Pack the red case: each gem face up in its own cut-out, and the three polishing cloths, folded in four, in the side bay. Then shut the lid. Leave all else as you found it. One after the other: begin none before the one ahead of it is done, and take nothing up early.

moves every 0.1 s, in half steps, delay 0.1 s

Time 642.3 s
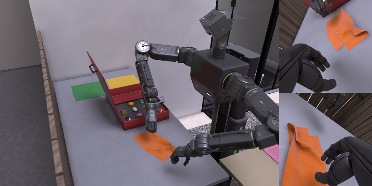C531 R518716510501600500510500401026t513520604i518559605m504559605r489559602l477561592e504628590 L546715449500600501578501438026t513480605i517441605m503441605r489441602l477439592e628641415

R512514449498452501500
R514516448498450501500
R515516449497450500500
R518518450499450498500
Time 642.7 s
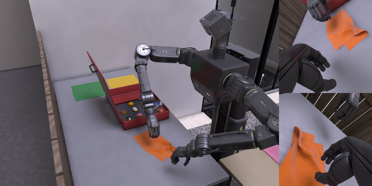C531 R519718502500600500532501405026t513520604i518559605m504559605r489559602l477561592e503633585 L546715448500600501578501438026t513480605i517441605m503441605r489441602l477439592e628641415

R516520448499450498500e505578456
R518524444499450498500e511568444
R519526441497450500500
R521534435497452500500
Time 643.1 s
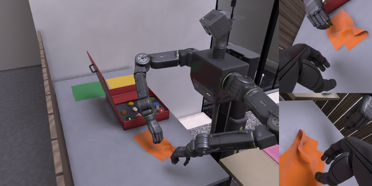C531 R521721493501600500558500419026t513520604i518559605m504559605r489559602l477561592e504649576 L546715448499600501578501438026t513480605i517441605m503441605r489441602l477439592e628641415

R522542432498454501500
R521552437498468501500
R518554450
R512544469498492501500
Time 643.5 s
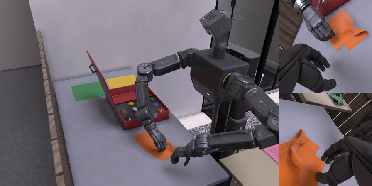C531 R524728483501600500575499434026t513520604i518559605m504559605r489559602l477561592e509659564 L546715448500600501578501438026t513480605i517441605m503441605r489441602l477439592e628641415

hold
hold
hold
hold
